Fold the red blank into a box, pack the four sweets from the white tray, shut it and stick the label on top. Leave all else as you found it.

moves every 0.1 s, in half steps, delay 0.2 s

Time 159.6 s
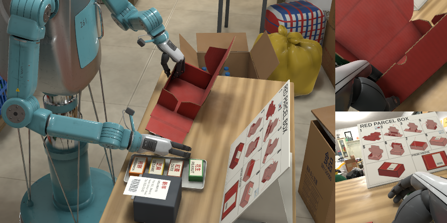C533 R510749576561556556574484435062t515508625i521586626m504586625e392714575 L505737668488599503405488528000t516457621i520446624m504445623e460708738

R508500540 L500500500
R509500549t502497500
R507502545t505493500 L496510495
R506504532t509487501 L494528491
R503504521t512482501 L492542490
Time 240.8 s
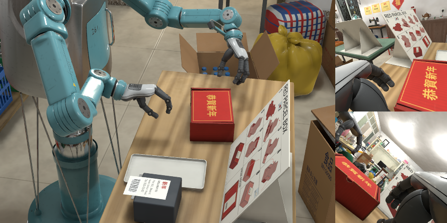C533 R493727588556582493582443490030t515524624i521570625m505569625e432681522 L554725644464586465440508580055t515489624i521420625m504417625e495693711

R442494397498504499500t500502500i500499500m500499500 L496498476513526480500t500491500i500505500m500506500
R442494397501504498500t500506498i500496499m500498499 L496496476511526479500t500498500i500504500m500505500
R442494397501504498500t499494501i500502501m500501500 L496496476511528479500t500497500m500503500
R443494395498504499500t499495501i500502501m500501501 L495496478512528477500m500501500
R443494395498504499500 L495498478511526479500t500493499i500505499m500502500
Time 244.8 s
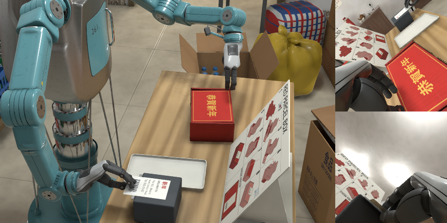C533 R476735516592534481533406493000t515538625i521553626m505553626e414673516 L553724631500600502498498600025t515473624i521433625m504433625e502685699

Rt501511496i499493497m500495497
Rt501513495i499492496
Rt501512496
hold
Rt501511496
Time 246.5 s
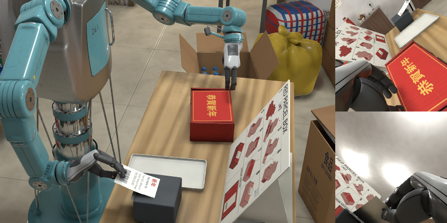C533 R469723518592535481534406493000t515541624i521551625m504552626e407661513 L553724631500600502498498600025t515473624i521433625m504433625e502685699

R497458501
hold
hold
hold
R523500534500498500500
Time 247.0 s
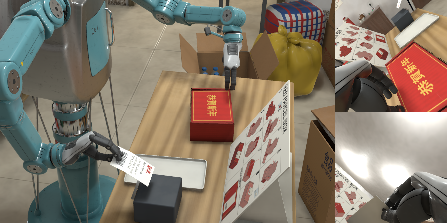C533 R468712518592534481534406493000t515541624i521551625m504551625e403652512 L553724631500600502498498600025t515473624i521433625m504433625e502685699

R546498569500496500500
R558498584
R555498585500496500500
R553498584500494500500
R554498582
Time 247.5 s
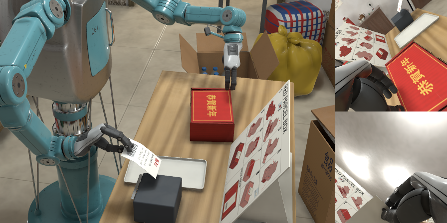C533 R478712532592534482534406493000t515541624i521551625m504551625e407658512 L553724631500600502498498600025t515473624i521433625m504433625e502685699

R556498583500496500500e544544509
R556500583500494500500
R556500583500494500500
R556500583500496500500
R556500583500496500500
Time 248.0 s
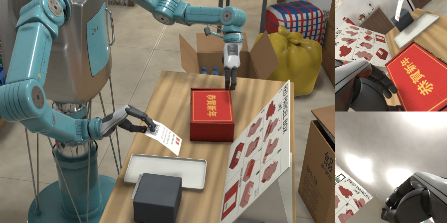C533 R492712554593534486534406495000t515541624i521551625m504551625e418671515 L553724631500600502498498600025t515473624i521433625m504433625e502685699

R557502581500494500500e558548532
R560502581e563544535
R561504579500496500500
R561504579502496501500
R559504578502494501500
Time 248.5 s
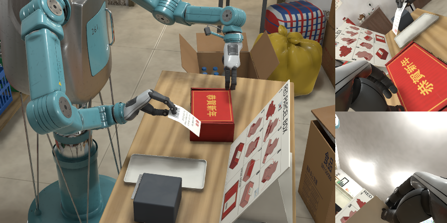C533 R508712576594534489533406496000t515541624i521551625m504551625e433684525 L553724631500600502498498600025t515473624i521433625m504433625e502685699

R559504578e559532552
R561504579499496502500e561528558
R561504579499496502500e556526562
R559506578500496500500e552524564
R555516570500496500500e546522562
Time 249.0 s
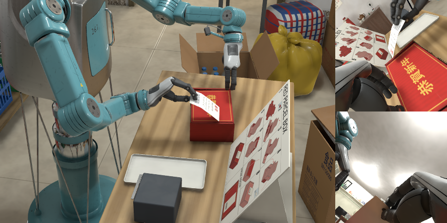C533 R524713597594534493534406497000t515541624i521551625m504551625e448693540 L553724631500600502498498600025t515473624i521433625m504433625e502685699

R548526559500496500500e536518559
R532540535
R513550513
R492546502
R476532501
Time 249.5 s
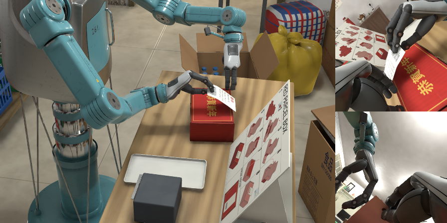C533 R536720612594534495533406498000t515541624i521551625m504551625e456698554 L553724631500600502498498600025t515473624i521433625m504433625e502685699

R467516500
R467508500t500509497
R480504502
hold
hold
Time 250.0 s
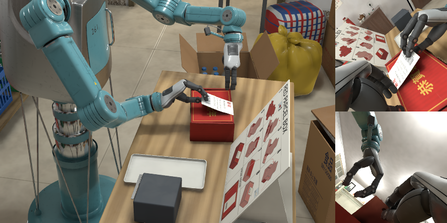C533 R530726612594534496534406498000t515540624i521551625m504551625e452701554 L553724631500600502498498600025t515473624i521433625m504433625e502685699

hold
R496500500 L489506462
R494500501 L480512423500498500500
R496500500 L475514406501496498500
L477514414
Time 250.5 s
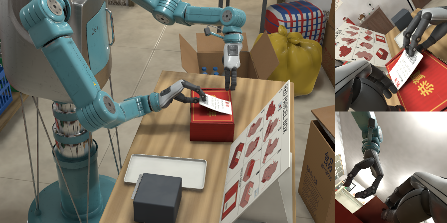C533 R529727612594534495534406498000t515540624i521551625m504551625e452701554 L551725623499600502498498600025t515473624i521433625m504433625e501685694

L484520447498498499500
L493526481
L498534499
L497530501
R500500500 L498520499
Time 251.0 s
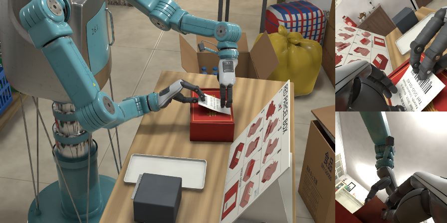C533 R529727612594534495534406498000t515540624i521551625m504551625e452701554 L547730612500600502496498600025t515473624i521433625m504433625e499685685

Rt500507498i499495499m501496498
Rt500503499i500498499m500499499
Rt500499500i500501500m500501500
Rt500499500i500502500m500501500 Li500499501
Rt500498500i500502500m500502500 Li500498501m500498501
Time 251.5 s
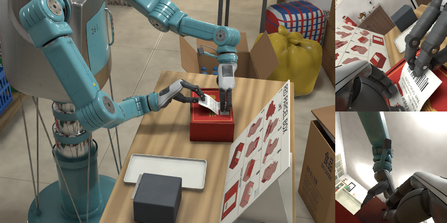C533 R528726612594534495534406498000t515540624i521552625m504551625e452701554 L547732611500600501496499600025t515474624i521434625m504434625e499685685

Rt500497500i500503500m500503500
Rt500494500i500506500m500508500
Rt501489500i500509500m500510500 Li501497500
Rt501489500i500508500 Lm499498501
Rt501491500 Lt499499501
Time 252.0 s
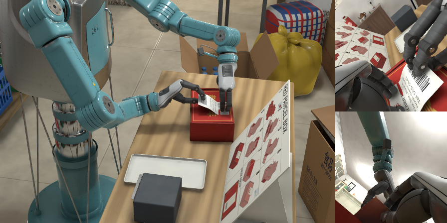C533 R528726613594534495534406498007t515535624i521557625m504558625e452701554 L547732611500600501496499600026t515474624i521434625m504433625e499685685

Rt500494500 Li500498501
Rt500497500
Rt500499500 Li499501500m500498501
Rt500501500
Rt500502500 Li500502500
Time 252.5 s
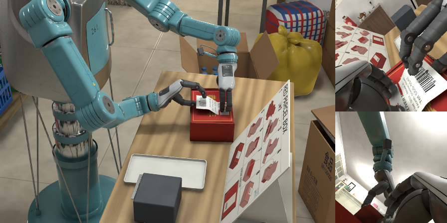C533 R528726612594534495534406498025t515524624i521563625m504563625e452701554 L547732611500600501496499600027t515474625i522431626m503433625e499685685

R498500499t500503500 Li500501500m501498501
R481498500t500503500 Lt500499499
R462498500t500503500e489500488
R451496502
R448492500501498503500t500499500i500505500m500505500 L500510504i500499500
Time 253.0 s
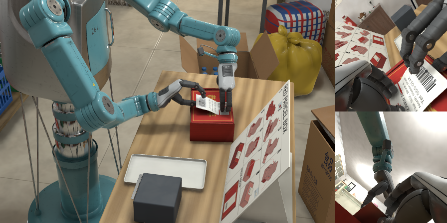C533 R526726612594534495534406498024t515525625i521563625m504563625e450701553 L547732611500600501496499600025t515473625i521433626m505433625e499685685

R448492488500496512500t500492500i500510500m500510500 Lt500501500
R454490475499492521500i500511500m500511500
R461486468500490526500i500507500m500507500 Li500499500m499498501
R468486465498488529500
R473488464500488531500e481448433 Li500498500
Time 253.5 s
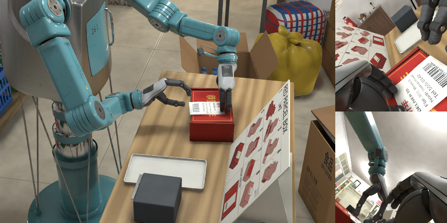C533 R513724609590544499544410500039t515520625i521574625m504574625e443697541 L547732611500600501496499600025t515473624i521434625m505433625e499685685

R473488464500488531500
R473486464500488531500
R474488467499488528500
R483492478499492516500 Li500499501
hold
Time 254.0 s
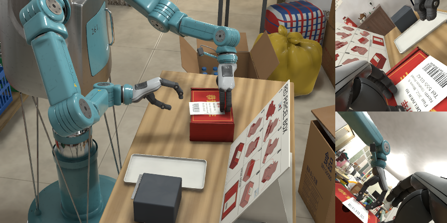C533 R504722600574567508567426507042t515519624i521575625m504575625e437683525 L547732611500600501496499600026t515473624i521432625m504433625e499686685

R501500498501500503500
hold
R502500501500500500500
L500510504503500499500
L500510504501500491500
